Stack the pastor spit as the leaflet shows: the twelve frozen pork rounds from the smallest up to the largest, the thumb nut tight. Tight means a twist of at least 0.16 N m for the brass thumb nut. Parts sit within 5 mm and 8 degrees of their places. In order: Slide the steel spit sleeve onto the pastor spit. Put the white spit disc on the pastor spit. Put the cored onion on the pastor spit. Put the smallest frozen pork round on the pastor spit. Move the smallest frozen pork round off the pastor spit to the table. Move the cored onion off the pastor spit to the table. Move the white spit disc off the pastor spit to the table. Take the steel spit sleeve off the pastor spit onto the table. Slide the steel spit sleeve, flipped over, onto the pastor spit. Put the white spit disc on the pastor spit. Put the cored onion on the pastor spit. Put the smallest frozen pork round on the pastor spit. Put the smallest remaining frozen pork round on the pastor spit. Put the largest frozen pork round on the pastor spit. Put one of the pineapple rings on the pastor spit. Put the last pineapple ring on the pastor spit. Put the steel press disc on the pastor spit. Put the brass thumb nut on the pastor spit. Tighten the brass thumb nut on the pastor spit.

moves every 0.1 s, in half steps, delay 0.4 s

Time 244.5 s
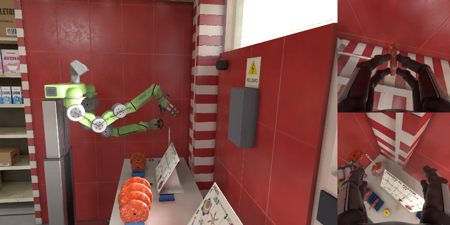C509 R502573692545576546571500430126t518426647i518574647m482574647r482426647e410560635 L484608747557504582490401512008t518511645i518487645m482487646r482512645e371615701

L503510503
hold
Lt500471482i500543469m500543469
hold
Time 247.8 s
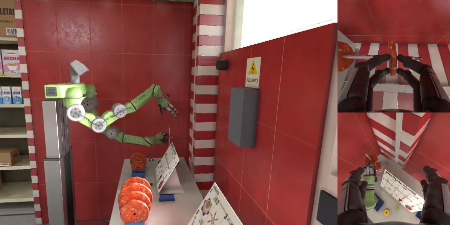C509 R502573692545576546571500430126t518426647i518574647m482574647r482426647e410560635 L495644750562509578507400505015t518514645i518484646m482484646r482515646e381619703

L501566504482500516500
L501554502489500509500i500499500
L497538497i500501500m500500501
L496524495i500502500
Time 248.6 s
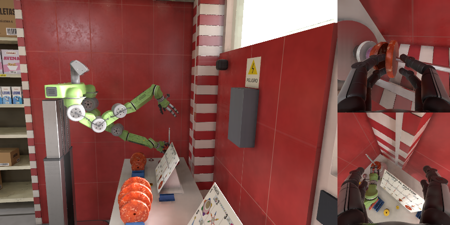C509 R502573692545577546571500430126t518426647i518574647m482574647r482426647e410560635 L497671752556542571528409531028t518520646i518477647m482479647r482521647e390614705

L487508488i500501499m500500499
L485508486
L479500476
L473492468
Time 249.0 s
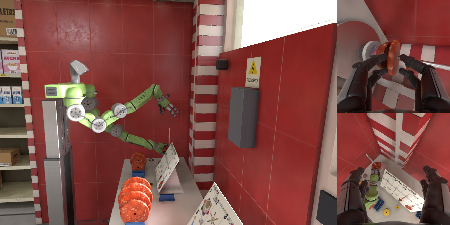C509 R502573692545576546571500430126t518426647i518574647m482574647r482426647e410560635 L495674750556542571528409532027t518521646i518478647m482479647r482521647e389615704

L474484470
L479482479
L490486488
L495496497500500500500
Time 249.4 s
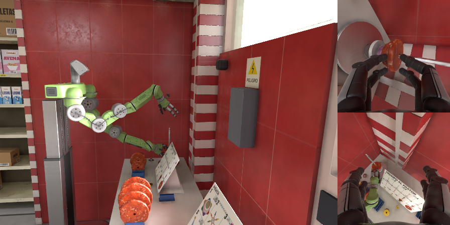C509 R502573692545577546571500430126t518426647i518574647m482574647r482426647e410560635 L492675746556542571528409532026t518521646i518479646m482479646r482521647e386617703

L500498500
hold
hold
hold
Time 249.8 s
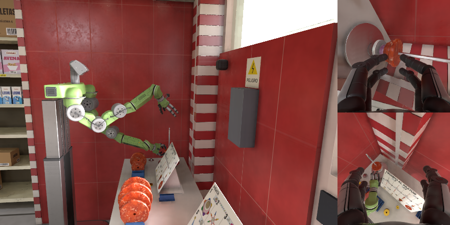C509 R502573692545576546571500430126t518426647i518574647m482574647r482426647e410560635 L488672742556542571528409531026t518521646i518479646m482479646r482521647e381618701

L496496498
hold
L497496500
hold
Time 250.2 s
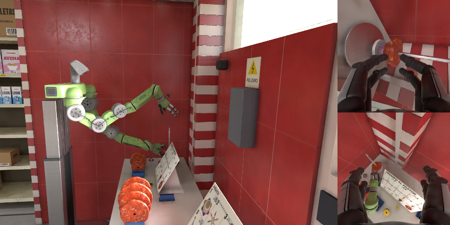C509 R502573692545577546571500430126t518426647i518574647m482574647r482426647e410560635 L489673742556543571529410532026t518521646i518479646m482479646r482521647e381618701

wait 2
L492494494494498500500
L485488486487494500500i500501500m500501500r500499499
L469482474480490501500t500497499i500504499m500505499r500494498
L454478465474486501500t500499500i500501500m500501500r500499500
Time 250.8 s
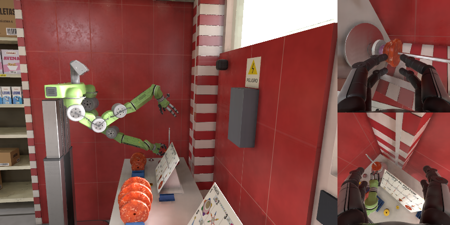C509 R502573692545576546571500430126t518426647i518574647m482574647r482426647e410560635 L489672742556543571528410532026t518521646i518479646m482479646r482521647e381618701

L442480457470486502500t500497499i500504499m500504499r500495499
L437482454469484503500t500501501i500499501m500499501r500502501
L433484452469484503500
L431484451469482503500
